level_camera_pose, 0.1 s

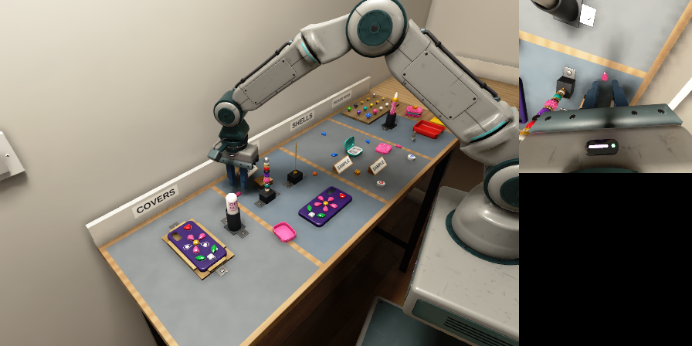R -79 572 706, -1 100 -1, -92 0 39, 24. Base. Camera 611, -2 61 79, 100 4 0
R480643427499600499408500539024 B500500500

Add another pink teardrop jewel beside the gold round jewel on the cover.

R480647426499600499408500540024
